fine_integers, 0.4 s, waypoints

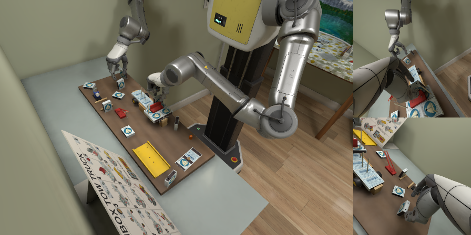R 509 -296 949, 2 1 -100, 96 27 2, 29, tips 13 20 134, 16 83 135, 7 47 80, -11 43 71. L 472 -26 979, 1 -9 -100, -3 100 -9, 13, tips 15 -31 134, 17 -72 135, 7 -47 71, -11 -44 65. Base. Camera 879 525 1535, -49 -51 -70, -77 64 7
50936,-29623,94940,18981,24949,304,2907,1348,1957,13412,1622,8257,13514,671,4711,7994,-1066,4338,7101,47159,-2568,97918,-532,31248,-1439,1269,1527,-3062,13420,1691,-7163,13549,728,-4739,7148,-1073,-4432,6490,0,0,0

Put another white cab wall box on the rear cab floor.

50980,-29604,94352,19613,24315,282,2906,1332,1995,13422,1635,8201,13529,671,4718,8005,-1065,4338,7110,51083,-6331,100828,-653,31234,-1282,1270,1539,-2946,13419,1602,-7085,13547,672,-4682,7805,-1073,-4371,7080,-3,-6,-3
